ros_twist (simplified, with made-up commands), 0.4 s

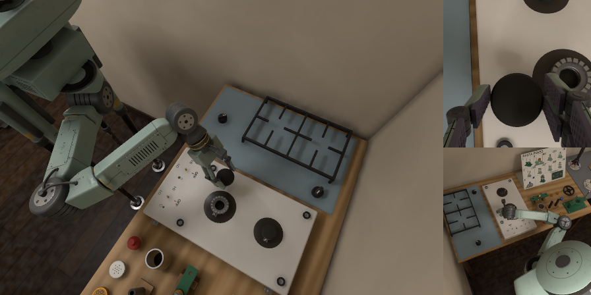R 722 -52 104, 53 -13 -84, -23 -97 0, 58. Base. Camera 835 -303 835, -19 41 -89, 92 39 -2

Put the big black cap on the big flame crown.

twist: {linear: {x: 0.028, y: -0.152, z: -0.009}, angular: {x: 0.00, y: -0.02, z: -0.14}}
gripper: {position: 0.053}
cmd_vel: {linear: {x: 0.000, y: 0.000}, angular: {z: 0.000}}
